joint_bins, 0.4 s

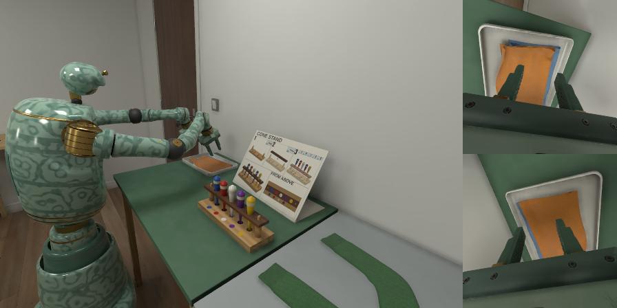R joints 85 9 -51 61 77 -109 -20, 715 -107 126, 41 3 -91, -91 -3 -41, 51. L joints 99 15 -82 65 93 -95 -9, 701 102 126, 41 2 -91, 91 2 41, 51. Torso joints 235. Base. Camera 49 -1123 520, 58 75 -32, 80 -61 2

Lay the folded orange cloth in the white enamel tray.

142 141 117 158 251 28 225 139 146 141 124 158 221 66 168 138 127 128 128 128
